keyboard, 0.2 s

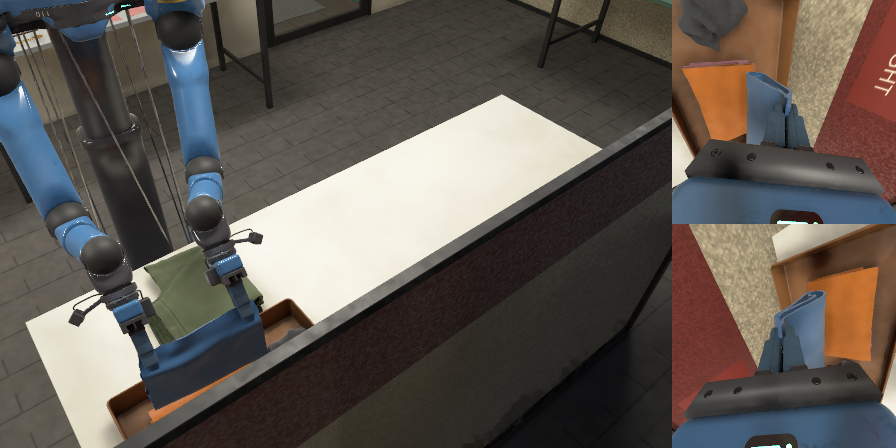R -369 967 627, 36 75 -55, -41 66 63, 7. L -195 970 748, 36 75 -55, 41 -66 -63, 7. Base. Camera 1246, 0 69 72, 100 0 0

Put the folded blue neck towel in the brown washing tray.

R> d5 f8 s21 k1 q2 l1 x3 L> d3 f7 s17 k2 q1 l1 x2
